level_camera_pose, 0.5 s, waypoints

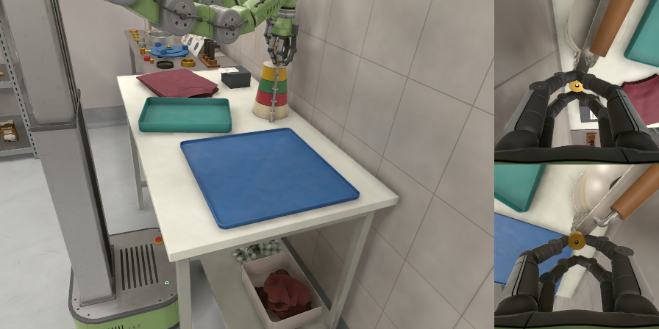R 148 353 1272, 0 100 -1, 74 0 68, 18, tips 18 -17 146, 18 18 146, -18 5 145, -18 -4 145. L 137 346 1469, 0 100 0, -95 0 -31, 0, tips 19 3 145, 18 -5 145, -18 -5 147, -18 5 147. Base. Camera 602, 3 53 84, 100 -6 0
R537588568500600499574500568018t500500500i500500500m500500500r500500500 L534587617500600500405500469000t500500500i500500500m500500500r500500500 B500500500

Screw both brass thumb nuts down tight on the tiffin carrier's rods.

R537588568500600500583500556004t500532482i500455470m500460468r500541466 Lt500487493i500519489m500524487r500477487
